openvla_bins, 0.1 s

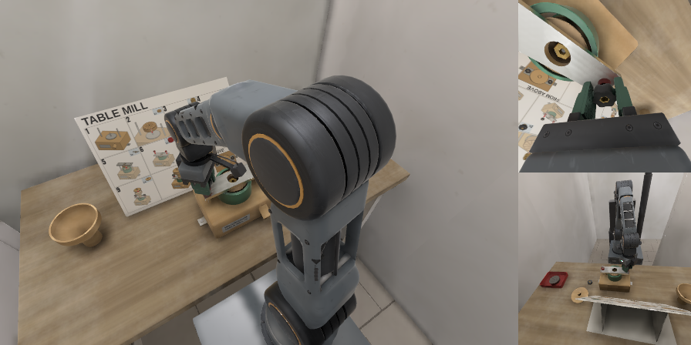R -136 28 635, 0 65 76, -19 75 -63, 31. Base. Camera 662, 0 -65 -76

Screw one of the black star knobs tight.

128 128 128 128 128 129 0 128 128 128
